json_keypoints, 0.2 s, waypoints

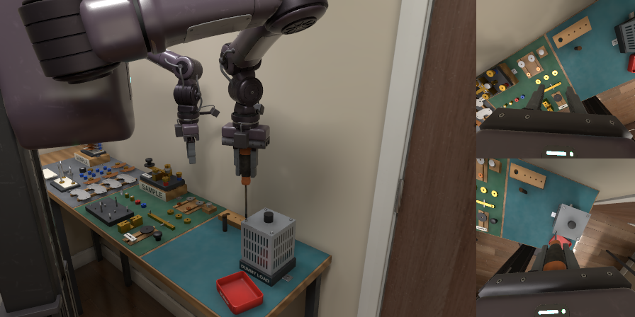R 399 46 301, 0 0 -100, 78 -62 0, 29. L 315 342 247, 0 0 -100, -9 -100 0, 44. Base. Camera 116 -721 647, 30 88 -36, 94 -33 -1
{"right": {"points": [398.4, 46.1, 420.6, 379.7, 61.5, 300.5, 418.1, 31.2, 300.6]}, "left": {"points": [315.2, 341.7, 366.6, 312.7, 310.1, 246.5, 318.3, 373.7, 246.6]}, "base": [0.0, 0.0, 0.000]}

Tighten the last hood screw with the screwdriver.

{"right": {"points": [398.3, 45.6, 420.3, 388.6, 47.9, 300.3, 408.4, 43.7, 300.3]}, "left": {"points": [315.5, 341.7, 366.5, 313.0, 310.3, 246.5, 318.6, 373.8, 246.6]}, "base": [-0.5, 0.2, 0.000]}
